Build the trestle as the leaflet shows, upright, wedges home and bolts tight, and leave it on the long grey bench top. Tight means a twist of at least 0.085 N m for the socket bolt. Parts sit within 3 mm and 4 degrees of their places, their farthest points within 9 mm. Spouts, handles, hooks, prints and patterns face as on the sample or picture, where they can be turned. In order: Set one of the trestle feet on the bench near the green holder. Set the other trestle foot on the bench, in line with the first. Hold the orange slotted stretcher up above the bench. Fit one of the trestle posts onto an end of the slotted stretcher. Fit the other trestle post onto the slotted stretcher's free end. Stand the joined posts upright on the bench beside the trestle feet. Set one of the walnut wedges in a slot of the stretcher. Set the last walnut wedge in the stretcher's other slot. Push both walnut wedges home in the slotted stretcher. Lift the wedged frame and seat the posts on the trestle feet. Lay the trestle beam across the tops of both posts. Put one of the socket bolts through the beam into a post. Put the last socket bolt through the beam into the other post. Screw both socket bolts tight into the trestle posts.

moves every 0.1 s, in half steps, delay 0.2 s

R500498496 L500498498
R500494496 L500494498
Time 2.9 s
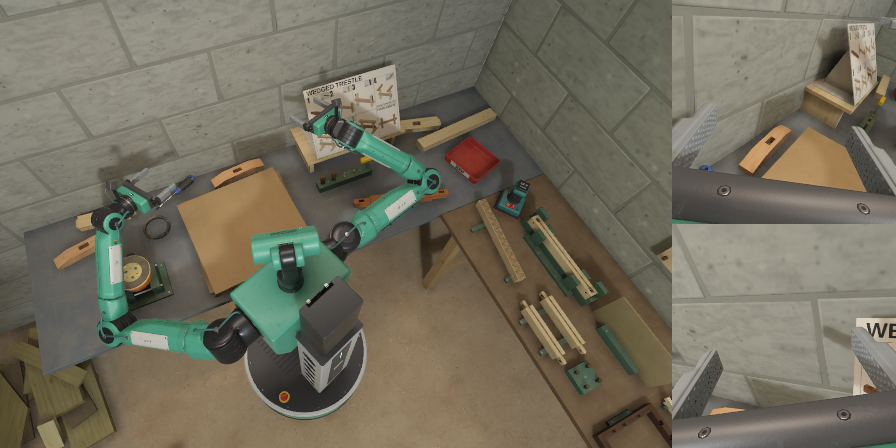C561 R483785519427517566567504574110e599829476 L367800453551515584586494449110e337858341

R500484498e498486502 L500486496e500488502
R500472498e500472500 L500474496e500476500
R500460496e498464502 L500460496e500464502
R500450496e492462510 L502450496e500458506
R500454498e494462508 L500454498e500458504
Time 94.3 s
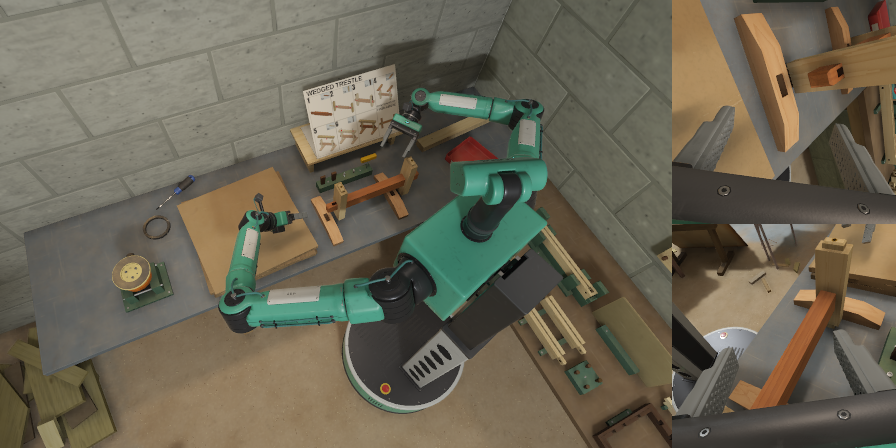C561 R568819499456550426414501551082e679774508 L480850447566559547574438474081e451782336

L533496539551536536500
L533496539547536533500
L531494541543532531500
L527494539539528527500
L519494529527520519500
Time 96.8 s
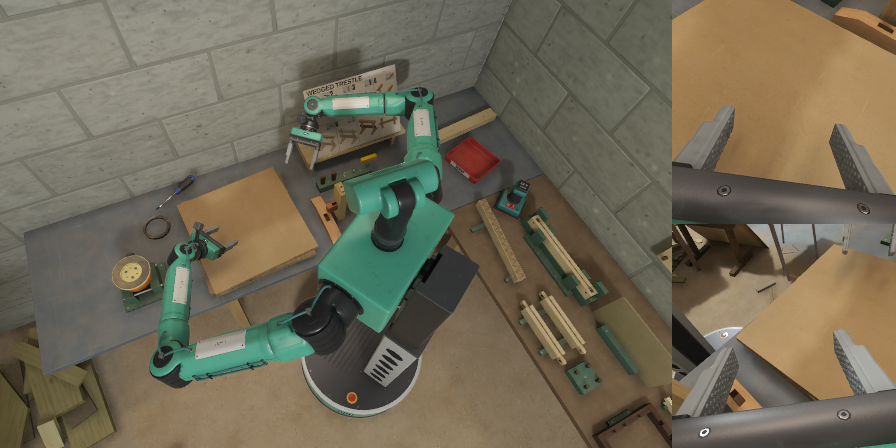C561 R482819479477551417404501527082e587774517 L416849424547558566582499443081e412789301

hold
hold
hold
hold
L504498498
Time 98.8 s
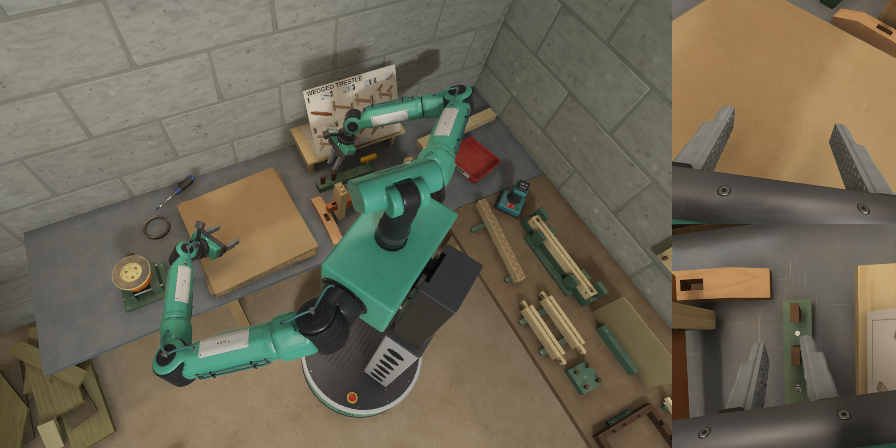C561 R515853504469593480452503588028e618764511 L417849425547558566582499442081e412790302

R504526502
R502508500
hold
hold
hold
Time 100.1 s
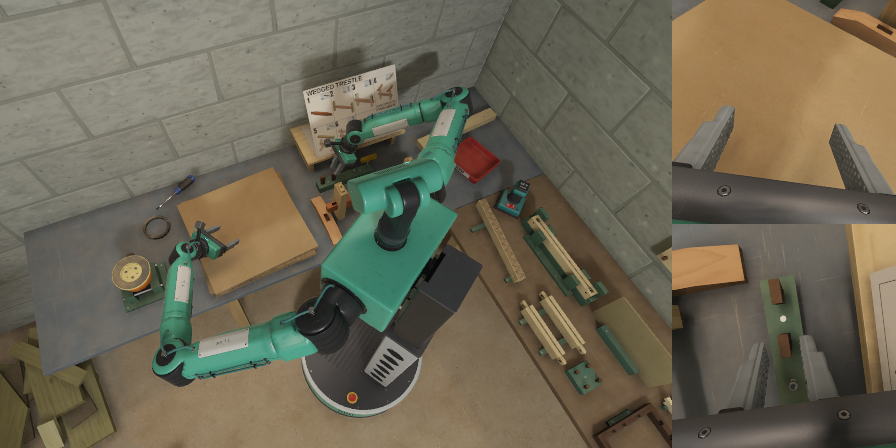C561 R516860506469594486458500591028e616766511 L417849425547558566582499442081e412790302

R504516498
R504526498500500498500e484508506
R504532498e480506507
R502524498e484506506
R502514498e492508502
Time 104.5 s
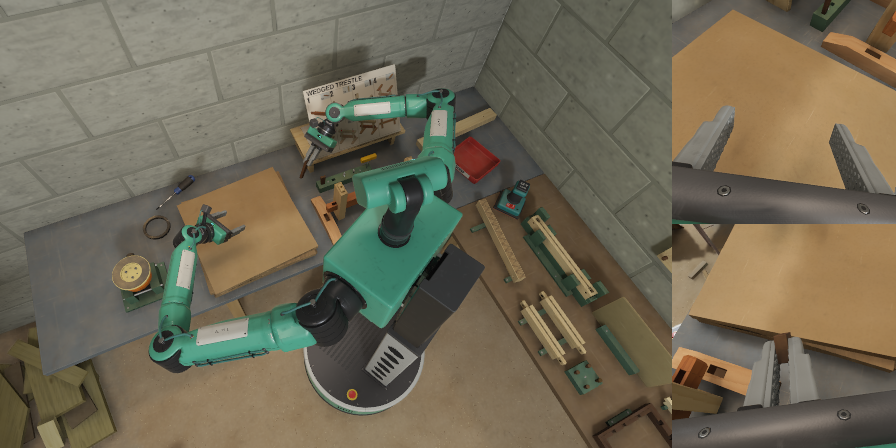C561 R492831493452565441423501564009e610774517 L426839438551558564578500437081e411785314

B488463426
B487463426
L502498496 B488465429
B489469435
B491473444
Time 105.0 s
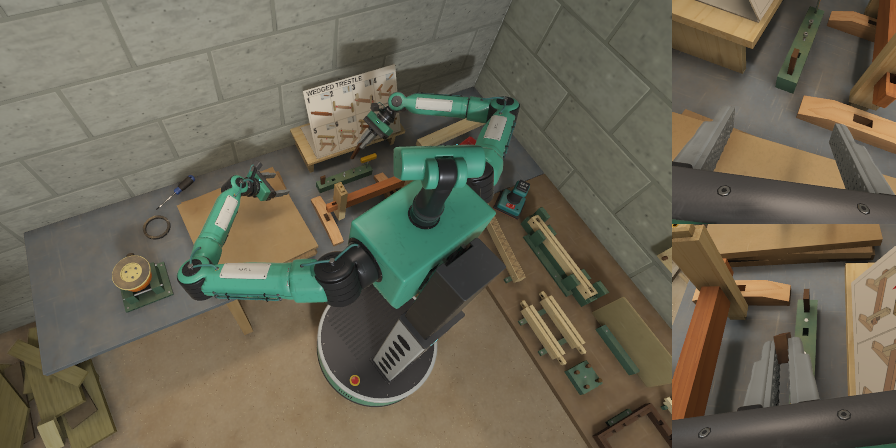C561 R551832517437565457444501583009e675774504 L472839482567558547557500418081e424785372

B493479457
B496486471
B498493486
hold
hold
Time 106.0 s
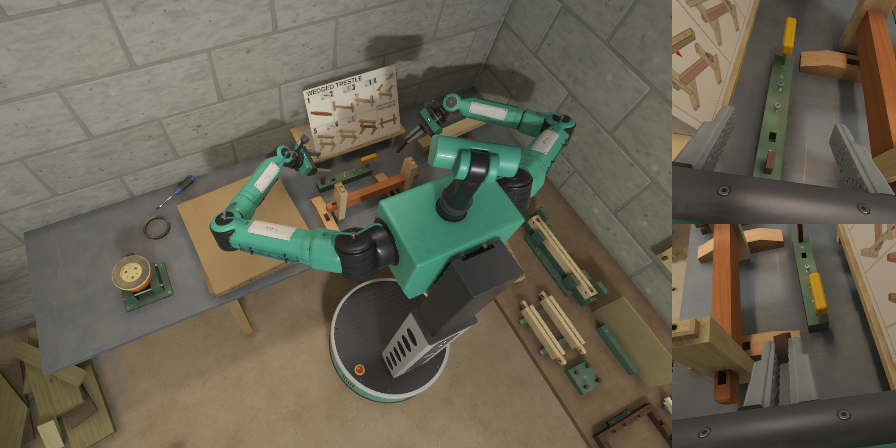C561 R587832523431565468459501591009e702774492 L503839501573558535543500410081e435785396

L498506498500500500492
L498518498500500500460
L498542498
L496564498502500500474
L496572498
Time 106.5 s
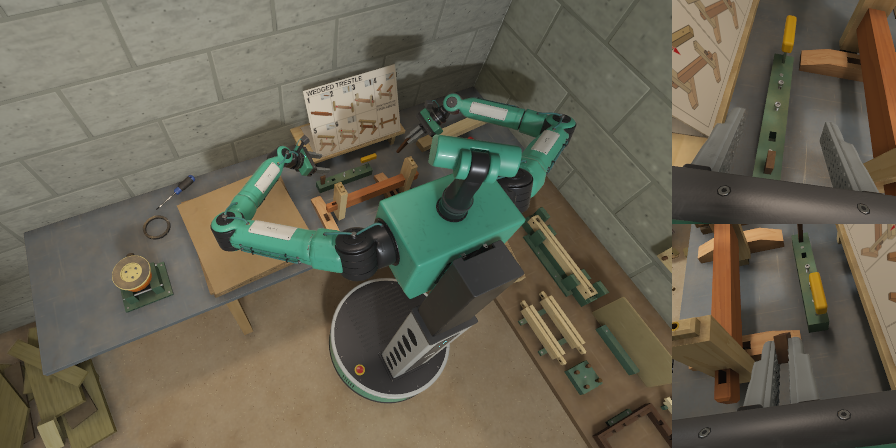C561 R587832523431565468459501591009e702774492 L503841501573558535543500410054e436786396

L496564498
L498544498
L500522498
L500506498
hold
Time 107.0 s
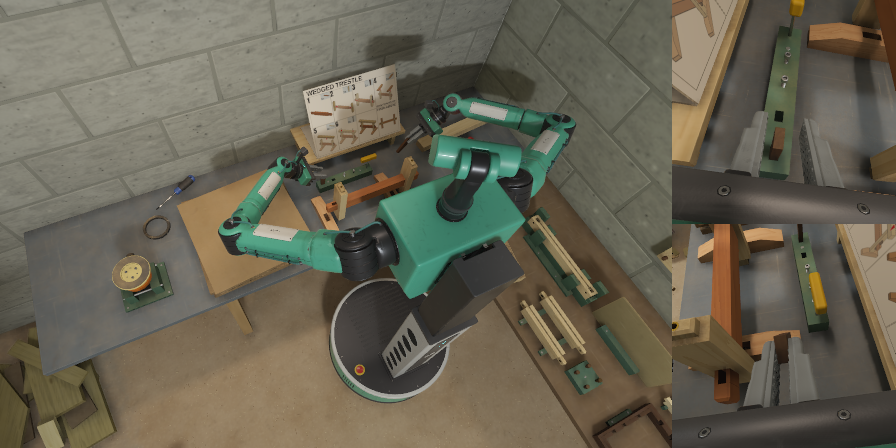C561 R587832523431565468459501591009e702774492 L502857501574558535543501410028e440795396

hold
hold
L500506498
L500516498500500500497
L502528500
L502532500
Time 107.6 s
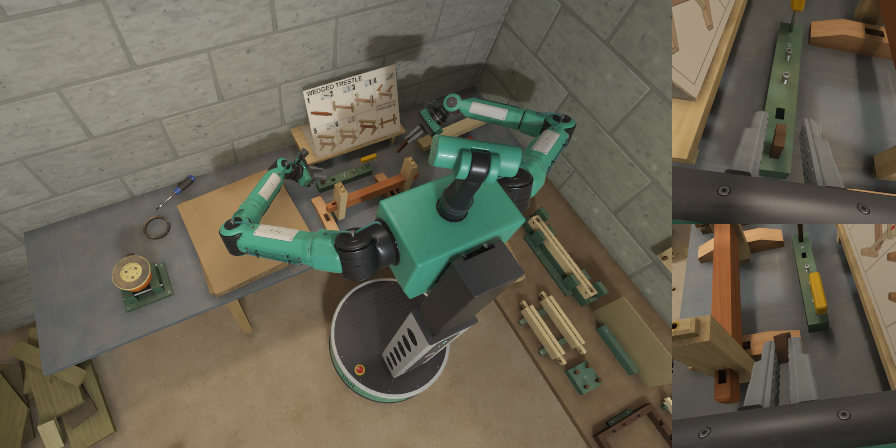C561 R587832523431565468459501591009e702774492 L502859501573558535543501410028e440796397

L500526498
L500514498
hold
hold
L500498498500500500475
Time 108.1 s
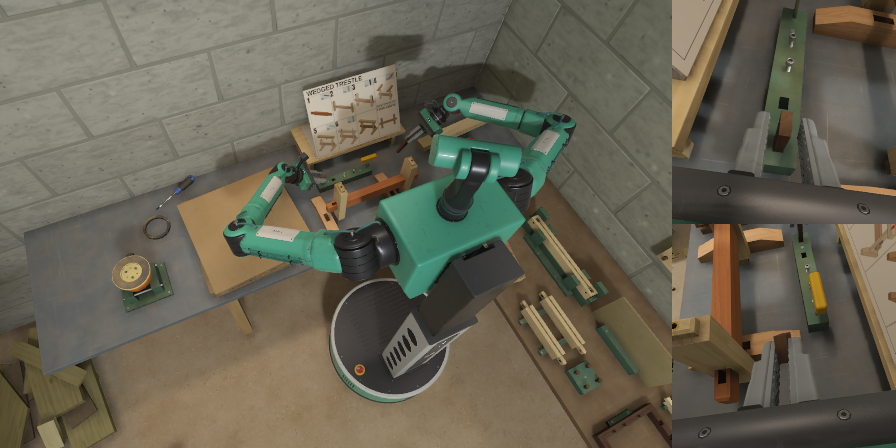C561 R587832523431565468459501591009e702774492 L502865501573558535543501410025e442799397

hold
hold
hold
hold
hold
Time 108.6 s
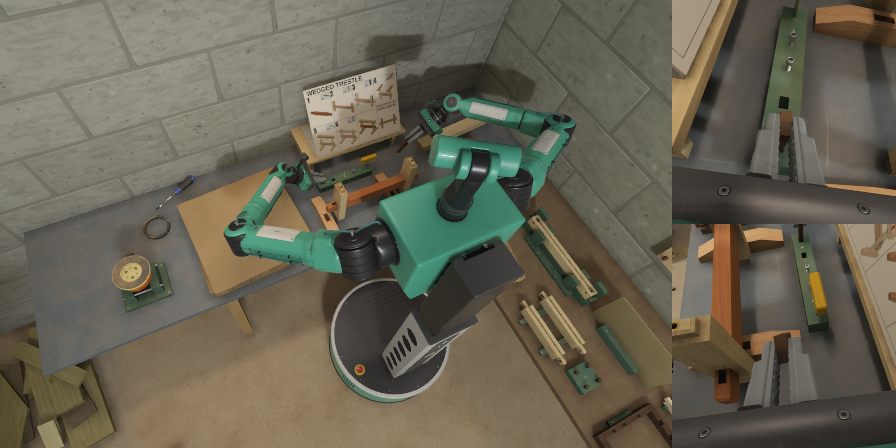C561 R587832523431565468459501591009e702774492 L502865501573558535543501410008e442799397

R502498492502500496500 L500492496
R504498484504500490500 L500484496
R511498470511500478500 L498466496
R517500455515498466500 L496448496e484470498
R522496443517498459500 L484434486e476460485
R524494437519498455500 L469430471500500498500e471460467
R522496435517498465500 L448436450
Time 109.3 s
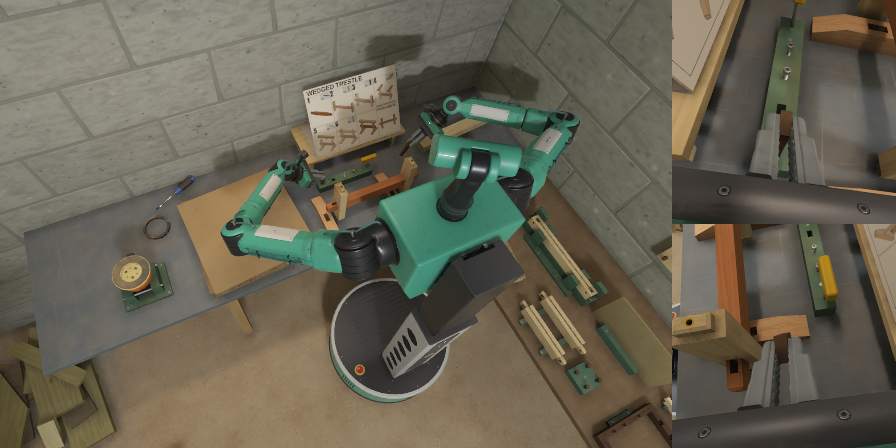C561 R589832517441576473458500591009e704770492 L502859501573558535543501410008e440795396

R520504437511500476500 L432446432
R516520450504500488500 L427458418502500498500
R509530468 L433464408502500496500
R502526486 L453462405
R500514496 L479456405500500498500
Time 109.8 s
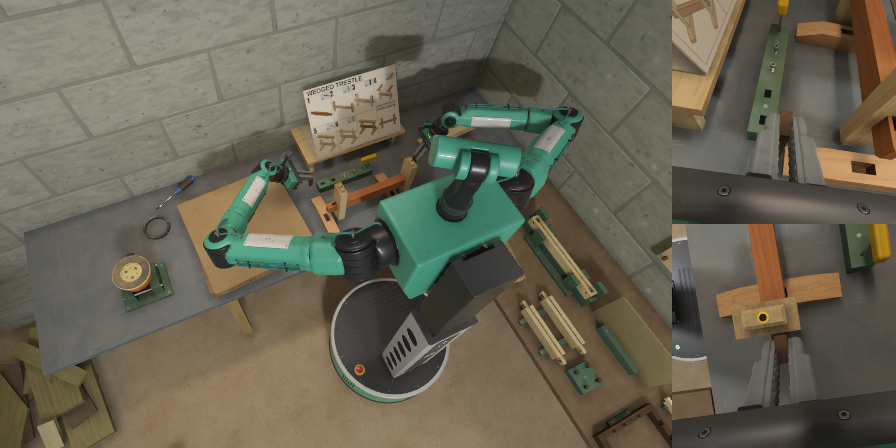C561 R595834501464592483457500590009e704767492 L486843484574557536544501410008e430784374

L519448419500500498500
L556444434500500496500
R502500498 L587448457e495472478
L605458477502500498500
L606480493
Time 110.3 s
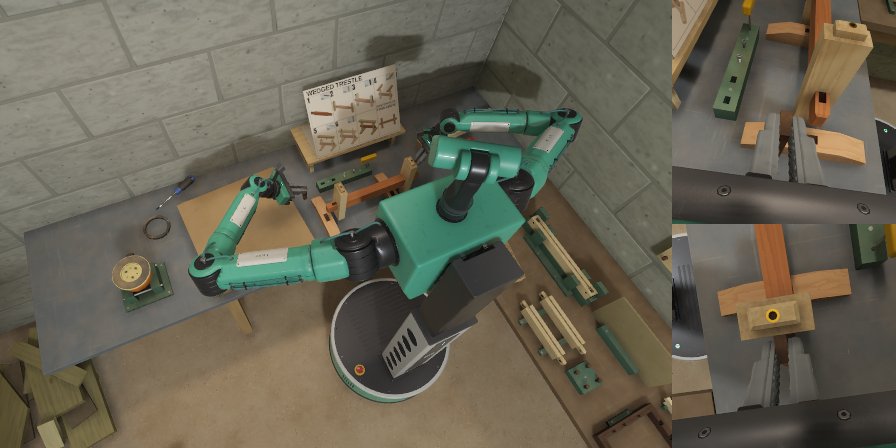C561 R595837500464592483457501590009e704767492 L487832465575555537544501410008e428776357

L594504501500500498500
R500498498500500498500 L566526502
L538534501500500498500
L516528498
L504516498
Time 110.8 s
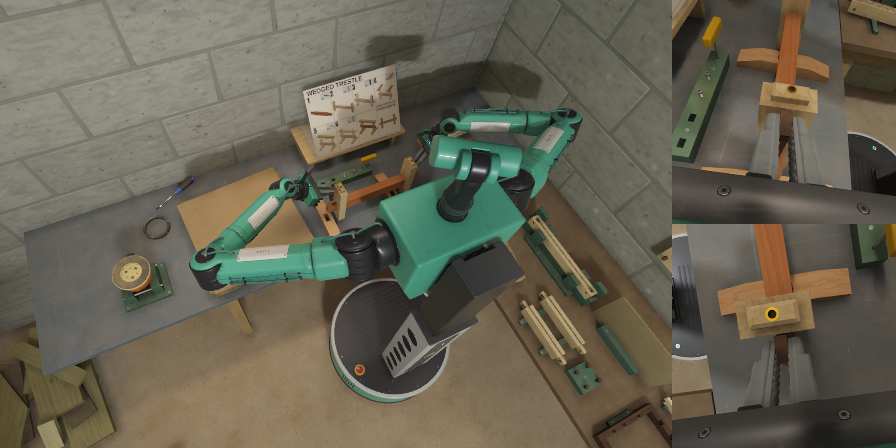C561 R595837501465592482457501590009e704767492 L511830463575554537544501410008e428777363

hold
hold
hold
hold
hold
R504500498 L502500498
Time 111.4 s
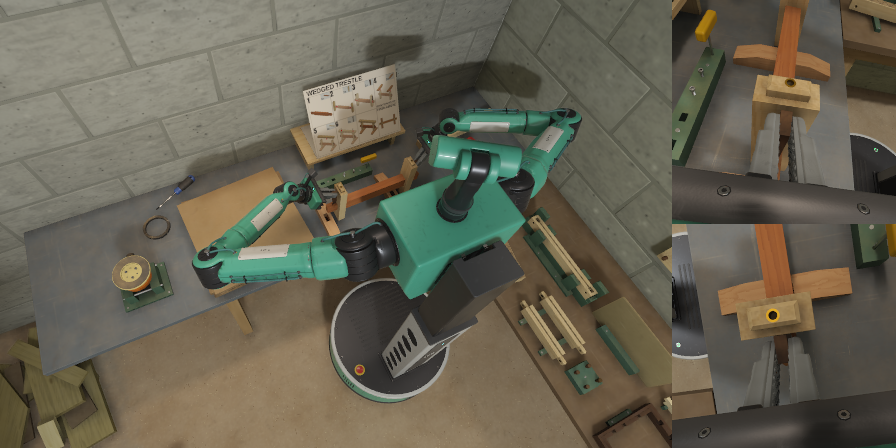C561 R595837500465592482457501590009e704767492 L513834463576554537544500410008e429779364

hold
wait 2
R500500498 L502500500
R502502498500502502500 L502504502502500500500
R502506498 L500506500
R502510498 L500508498
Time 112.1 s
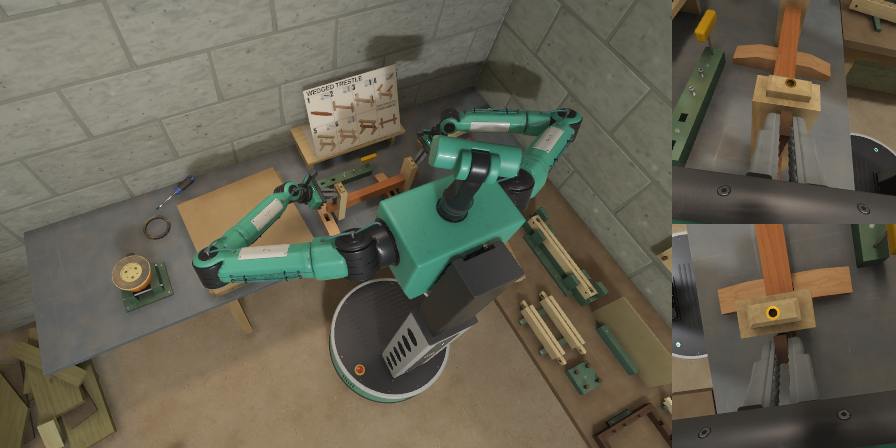C561 R595837500465592482458501591009e704767492 L513835463576553538544501410008e429780365

R500512498 L500512498
R500514498 L500516498
R500514498 L500514500
R500512498 L500512498
hold
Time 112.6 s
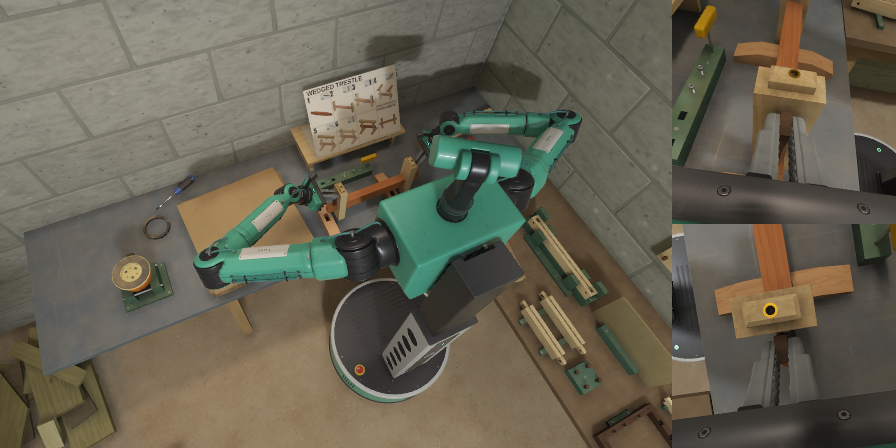C561 R595840500464592483458501591009e704769492 L513838463576553538544501410008e429781365

L500508500
hold
hold
R500502498 L502502498500500500500
R500498498500500500511 L502498498500500500511
hold
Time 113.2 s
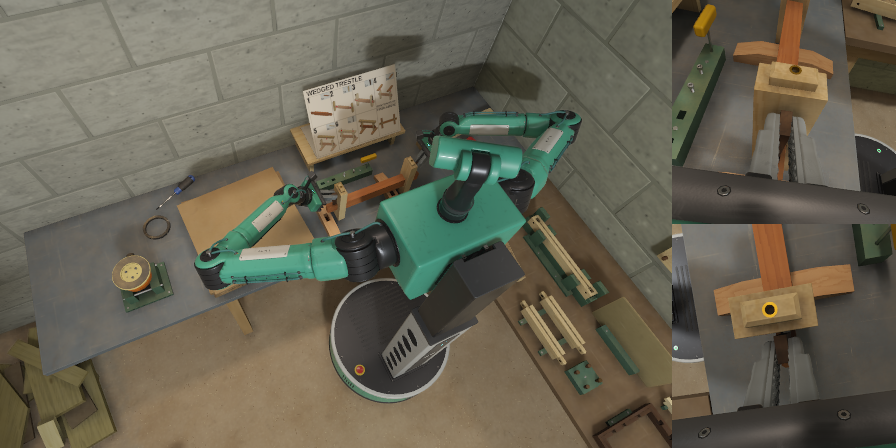C561 R595841500464592483458501591009e704769492 L513838463576553538544501410008e429782365

hold
hold
R502496498500500502500 L500496498
R500494498498500508500 L500496500
R498490498494500516500 L502492500500500504500
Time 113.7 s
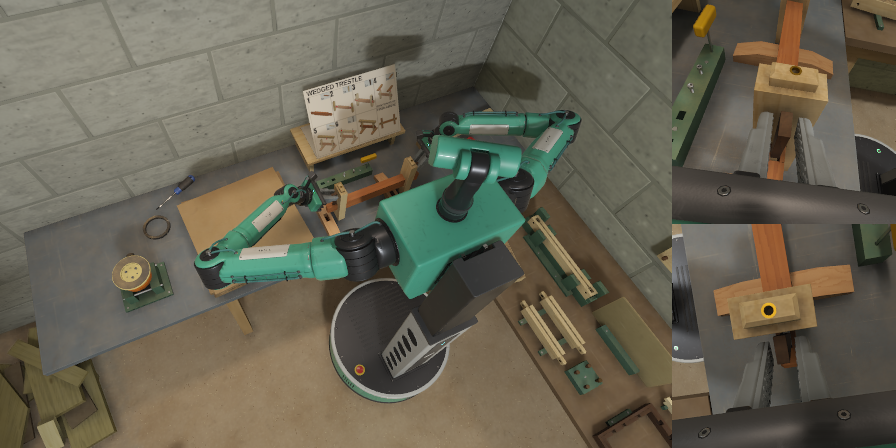C561 R595841500464591482458501591020e704769492 L514838463576553538544501410019e429782365

R496484496487500528500 L504486498498500508500
R494478494483500537500 L504480498496500510500
R496474496481500541500 L502478498496500510500
R496472496483498541500 L502478498496500510500
R496478500487500534500 L502484500496500508500
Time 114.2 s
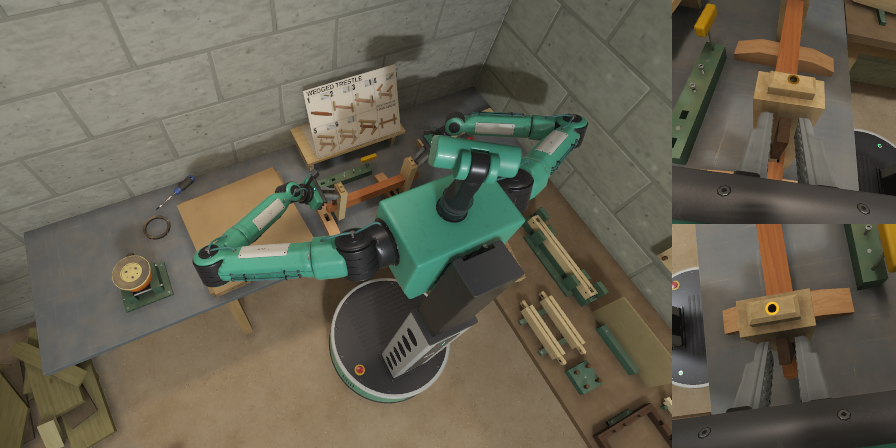C561 R594837500445579473458501591020e711769485 L514835464573557537544501410019e428778367

R496484500491500524480 L502490500498500506480e498486514
R498490498494500512500 L500494498
hold
hold
R500500496 L500500498
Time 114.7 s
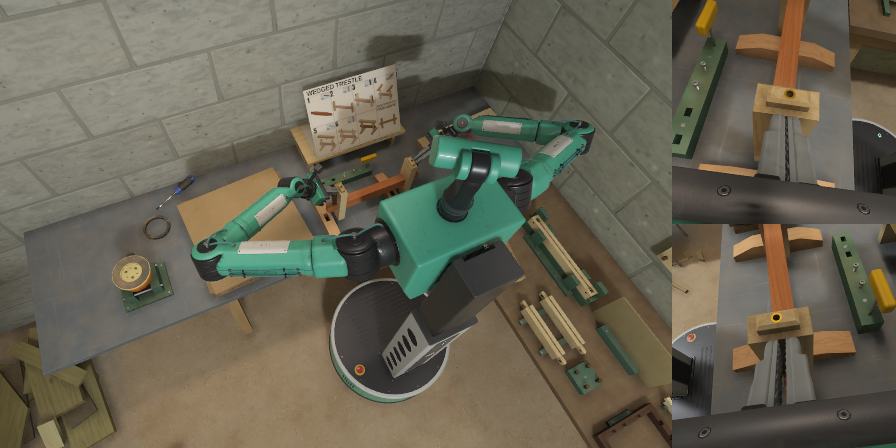C561 R594833500429562466458501591000e714770482 L514832464570562536544501410000e428775368

R500504496 L500504498
R500508498 L502508498
R500516498 L502516498
R500524498e492506508 L500524498
R500530498e492508508 L500532498
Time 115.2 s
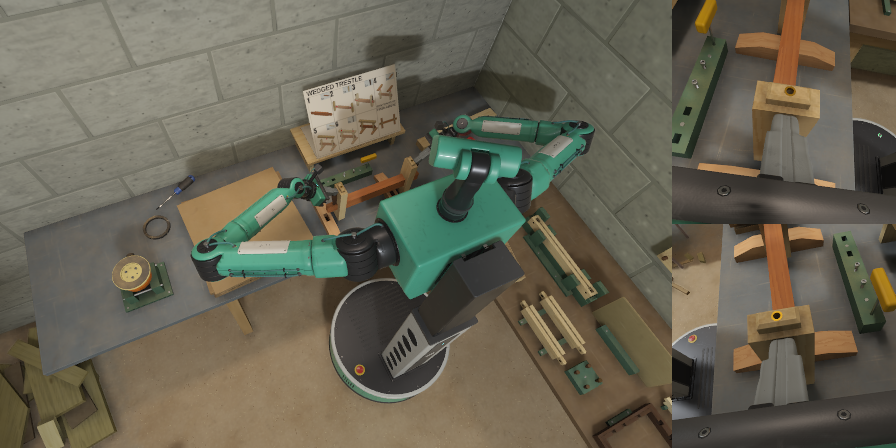C561 R594835499429562466458501591000e713771482 L514834464570562536544502410000e428776369

R500538498e490514508 L502542498
R500544500e490516508 L500544498
R500544500 L500544498
R500542498 L502544498
R500540496 L502542498
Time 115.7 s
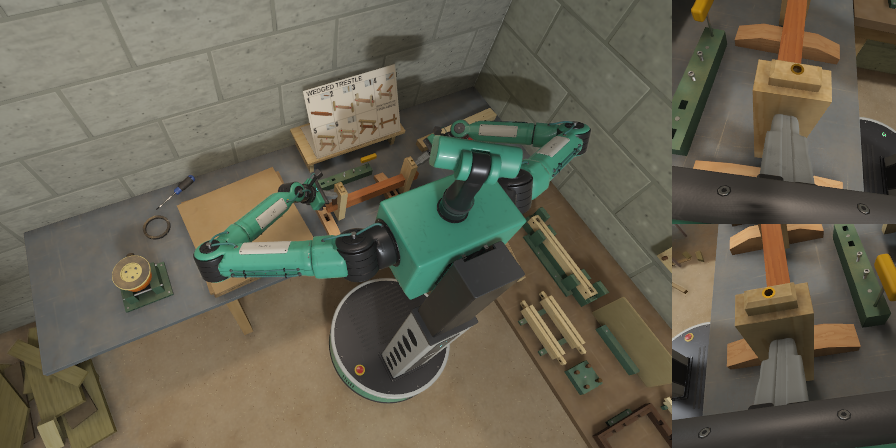C561 R594842500429561466458500591000e712772483 L514841464570561536544502410000e429779369

R500532498 L500534496
R500524498 L500526498
R502516498
hold
hold
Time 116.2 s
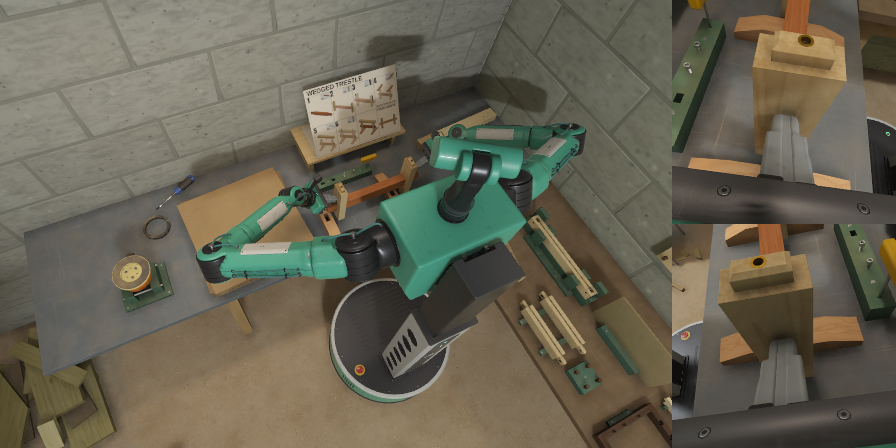C561 R594848499428561466458500591000e710775484 L514846464571561537544502410000e430782370

hold
L502522496
L502524496
L500526496
L500528496
hold
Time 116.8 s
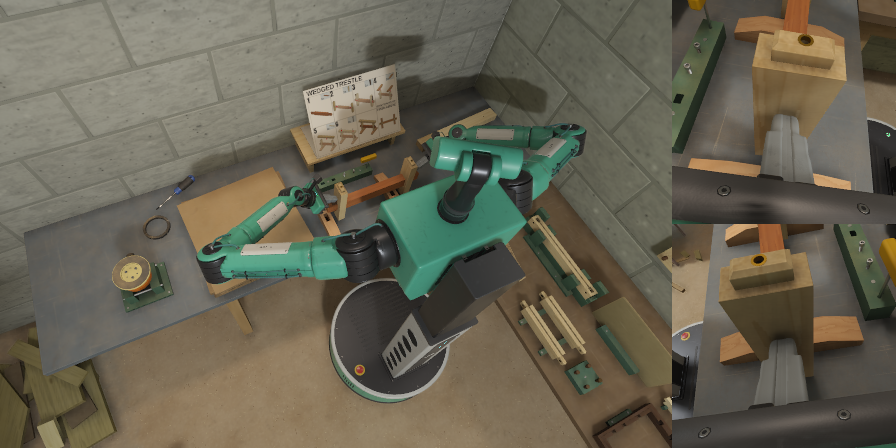C561 R594848499428561466458500591000e710776484 L514846464571560537544503410000e430783370

L502528496
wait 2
L500530496
L500532496
hold
L502532496
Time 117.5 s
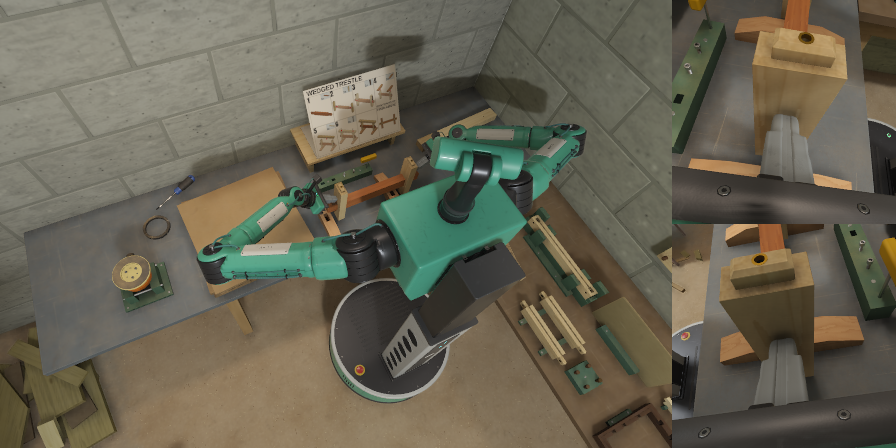C561 R594848499428561466458500591000e710776484 L514846464571560537544503410000e430783370

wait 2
R500508498 L500520496
R500502498 L500510496
R498496498 L502500498
R500490496502500498522 L504490498496500504522
L502490496
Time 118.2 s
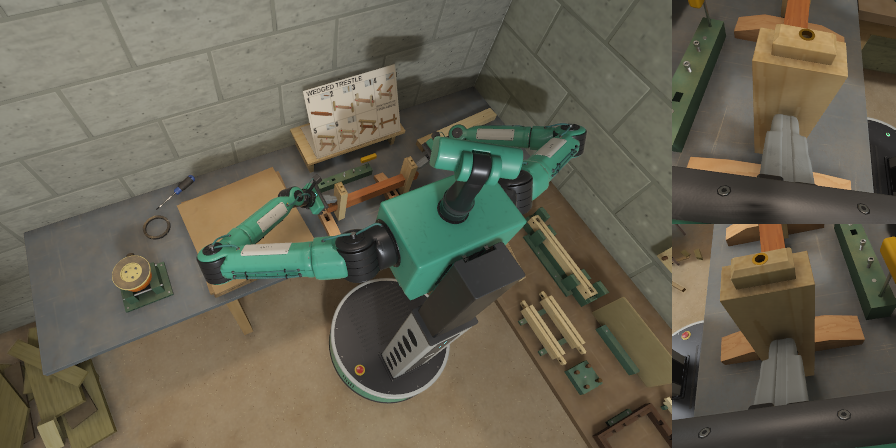C561 R594848499429561466458501591000e710775484 L514847464571561536544502410000e430783370

L502492494
R500498496
hold
R500504500498500502500 L500504500502502498500
R502510500498500504500 L500510500502502496500
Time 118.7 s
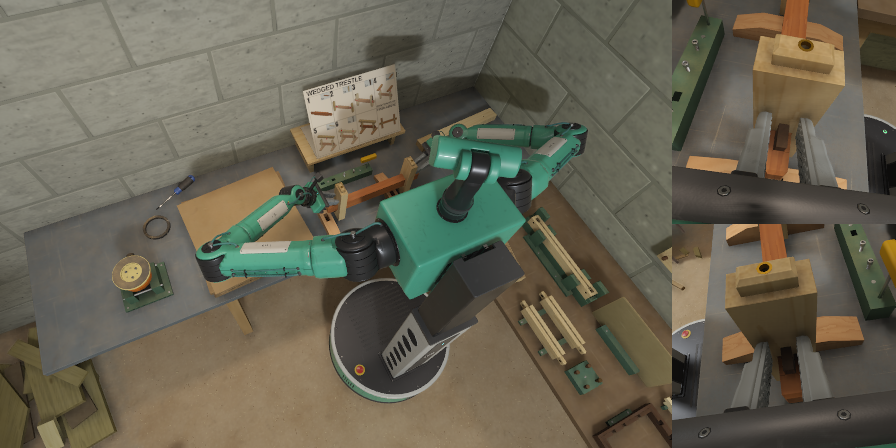C561 R594846499429562467458500591022e711774484 L514845464570562535544501410022e429781370

R502518498498500506500 L498518498504500494500
R500522498498500508500 L498524496504498494500
R502520498498500506500 L498522496504500496500
R502514500498500504500 L500514498504500496500
R500508498
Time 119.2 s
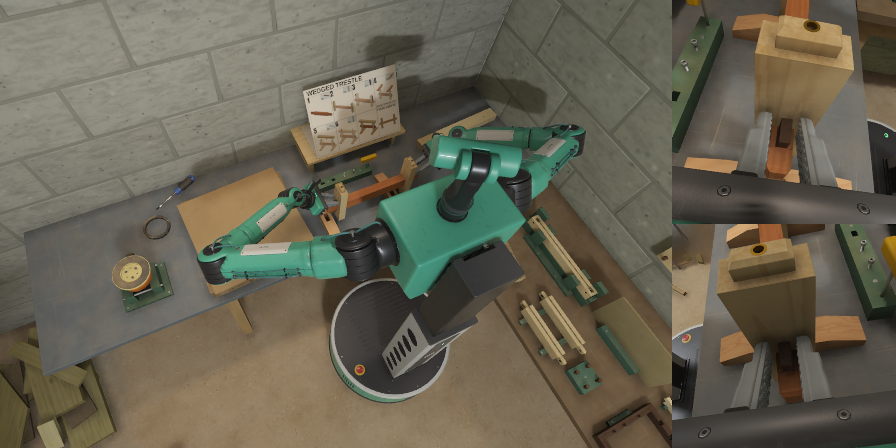C561 R594850499426558465458500591022e710778483 L514849464572558537544502410022e430785368

L500502498
hold
R500500498500500500478 L500500498500500500478
hold
hold
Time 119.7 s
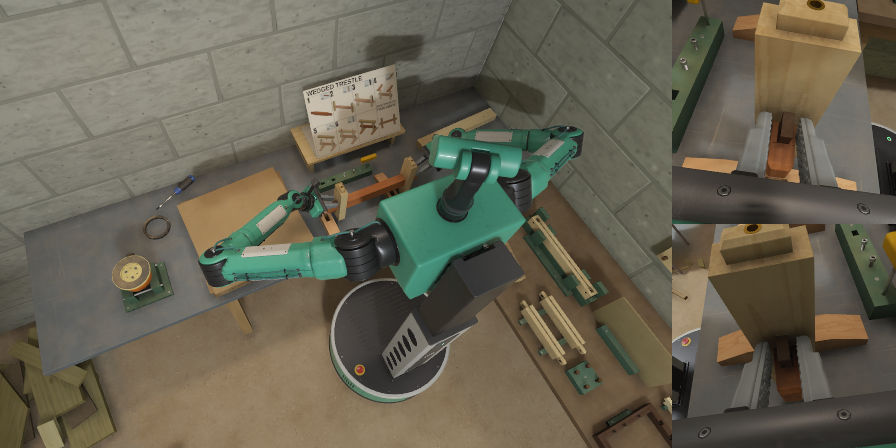C561 R594852499426557465458500591022e710778483 L514851464573557537544502410022e431786368

hold
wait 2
R500488498 L502490498
R500476498 L502476498
R500458498 L500458498e492474502
R500450496 L500450498
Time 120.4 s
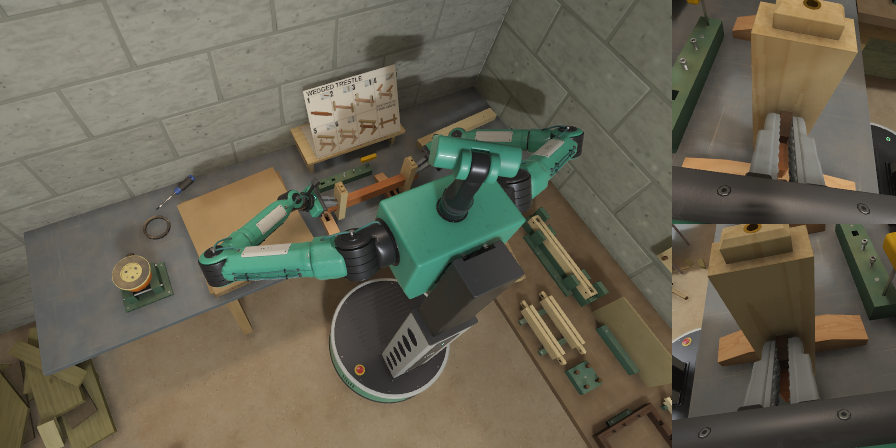C561 R594850499426557465457501590009e711777483 L514849464573557537544502410008e430785368

R502454496 L502456498
R502466498 L500468498
R500482498 L500482498500500500500
hold
hold
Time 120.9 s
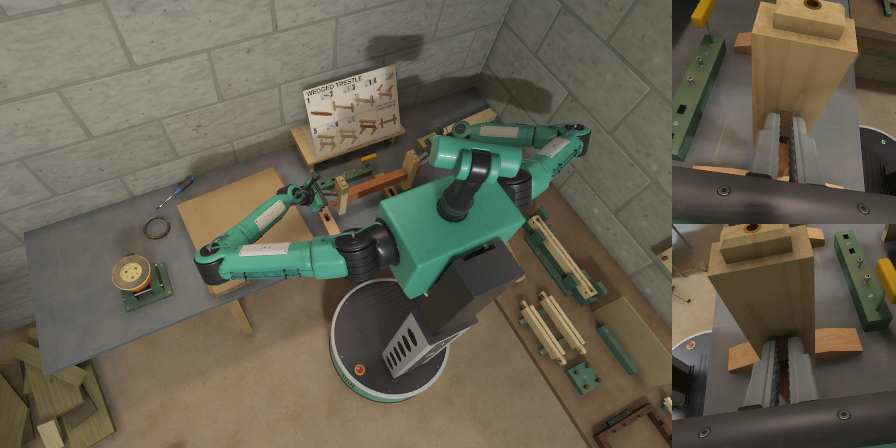C561 R594841499426557465458500591009e713774482 L514840464573557537544502410008e429780367

hold
R490496494 L490498492
R478496487 L476498485
R461498479e477510521 L461500479
R451500474e471512527 L451500474
R453500477 L453502475
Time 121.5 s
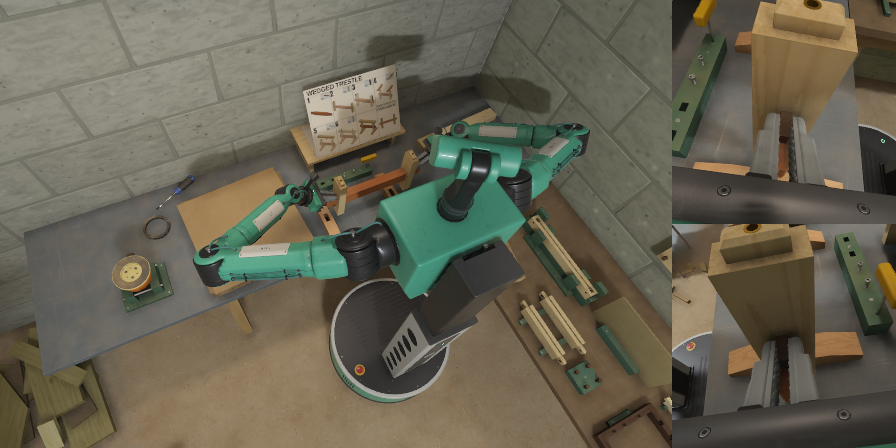C561 R591841498426557465458501591009e711775484 L511840462573557537544502410008e429779363

R467504481 L467504481
R484510490 L482508489
R496514494 L494512496500500502500
R502514498 L502514498
R502508500 L502510498
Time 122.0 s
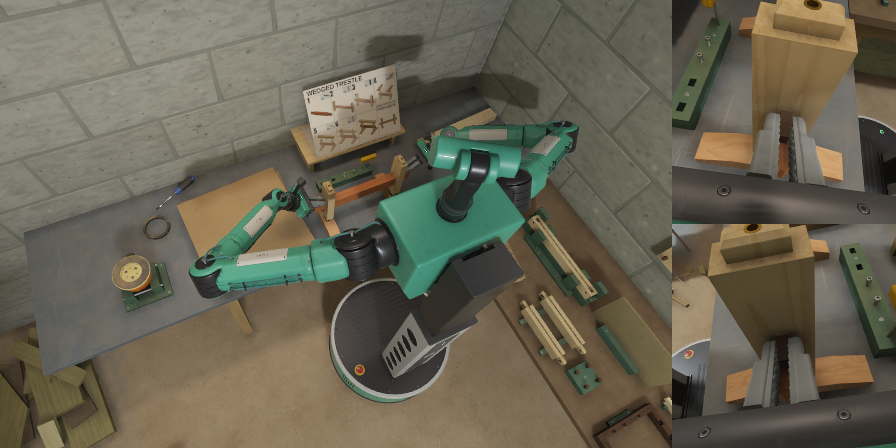C561 R582843493426557465458500591009e706778488 L502841458573557537544502410008e429778357

hold
R502502498
hold
hold
hold
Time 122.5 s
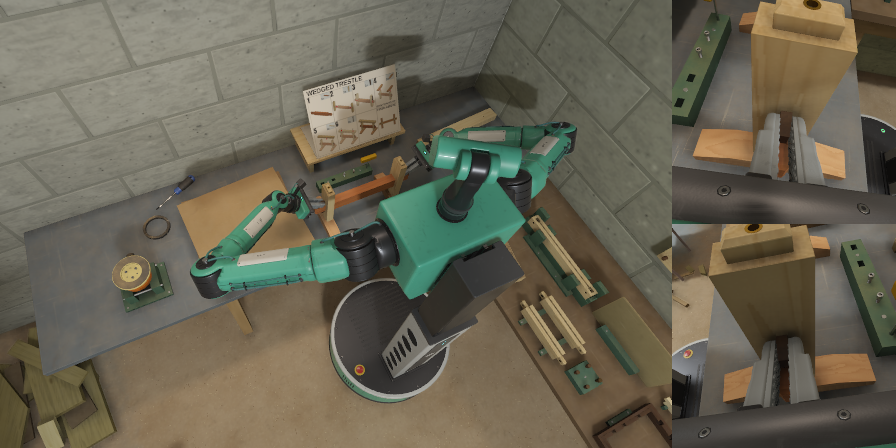C561 R582845493426557465458500591009e706779488 L502843458573557537544502410008e429778357

R500504498 L500504498
R500508498 L500510498
R500516498 L500518498
R500522498 L500522498
R502522500 L502522498
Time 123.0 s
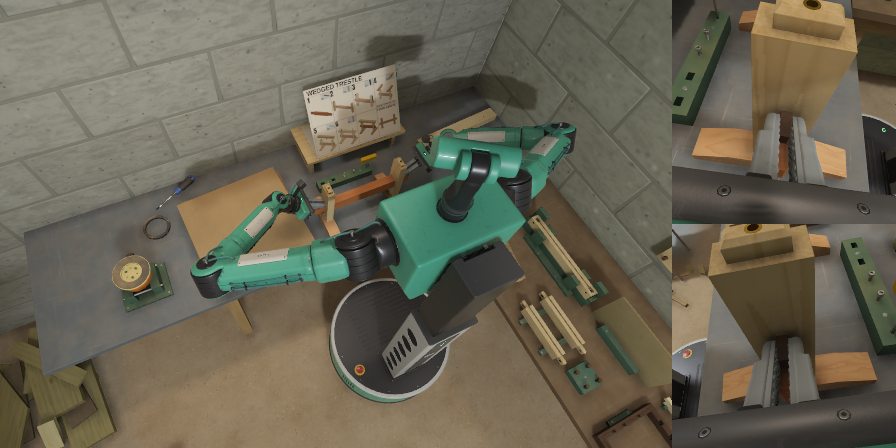C561 R582847493426557465458500591009e705779488 L502845458573557537544502410008e429779358

R500518500 L502518498
R500512498 L500512498
R500514500 L500514498
hold
hold
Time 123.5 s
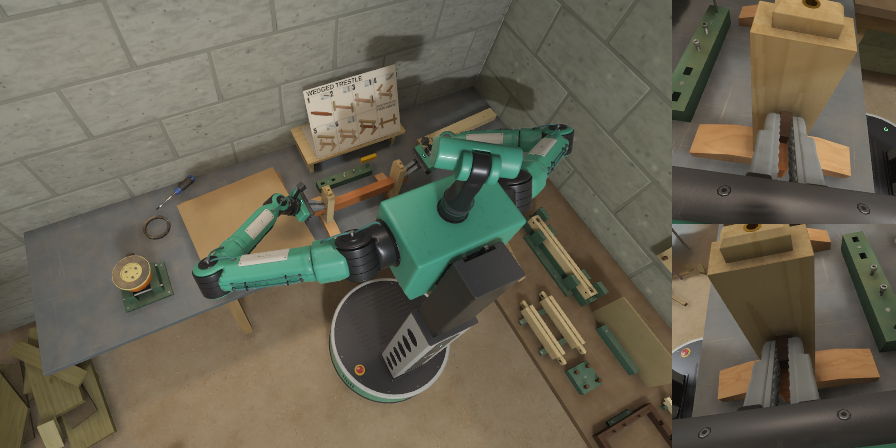C561 R582849493425557465457500590009e704781488 L502848458573557538544502410008e429781358

R502506498 L502508498
R502500498500500500521 L502502498500502500521
R502498498 L502500498
hold
L502494496
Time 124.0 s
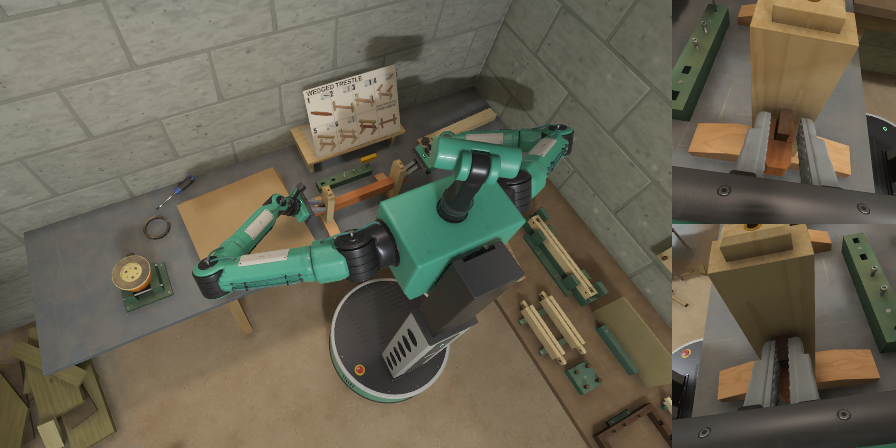C561 R582850494425556464457500590029e705781488 L502849458574557537544502410029e429782358

hold
R502492498 L498492496
R506486502 L494488498
R518470509504498500500 L486474498
R530456515510494498500 L478462499
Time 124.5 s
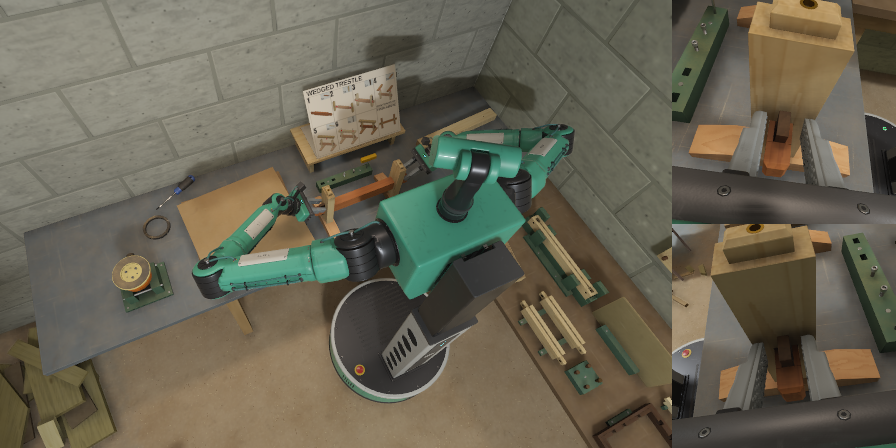C561 R583848494425556465457500590030e705780487 L501847457574557537543502410029e429780357

R541454529522486495500 L469462521
R549462542536478493500 L467472545
R552482554548470489500 L466488567e500510554
R550500558554462488503 L468500573
R548512562554456486500e496482510 L478502555
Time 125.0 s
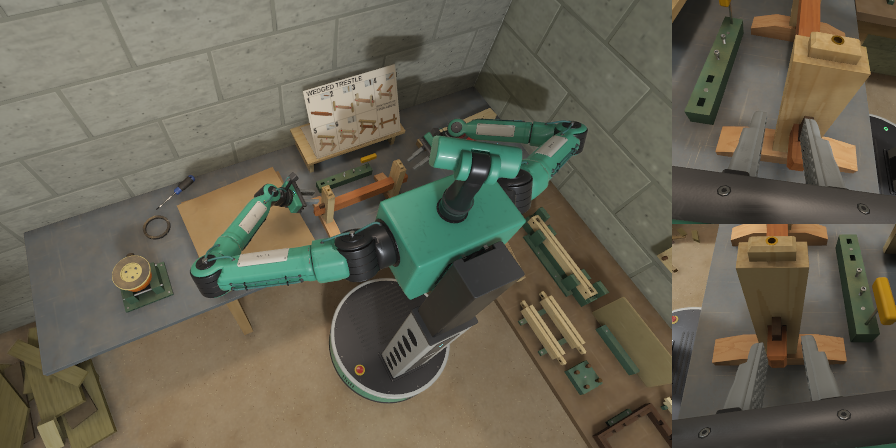C561 R593839503434568469443481580030e711772484 L494840466574557537543502410029e429779361

R548518560553452484506 L489500530
R548520558551450482500 L496498510
R546520557549450479507
R546520559545448479500
R546520561541446477506
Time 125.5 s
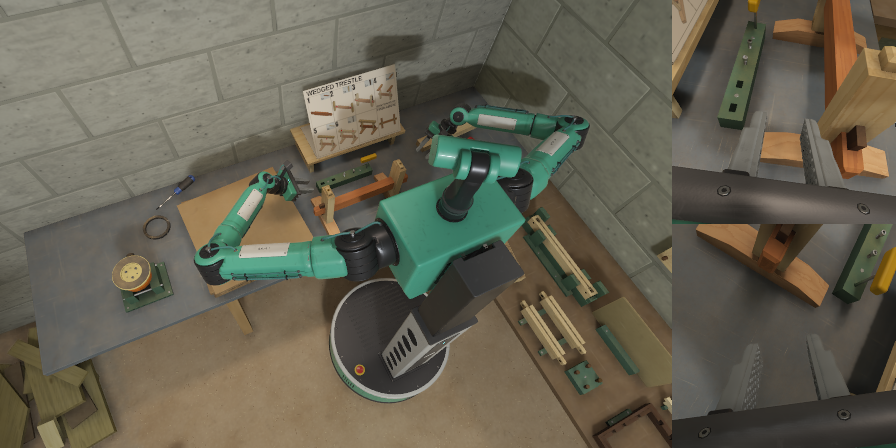C561 R605843518454586480415463539045e710769486 L490840474574557537543502410029e429781368

R546520559537444473500 L500500498
R544520557535442471507
R546518557531440471500e475496523
R546516557527440469507e471496525
R546514557523440467500e471496525
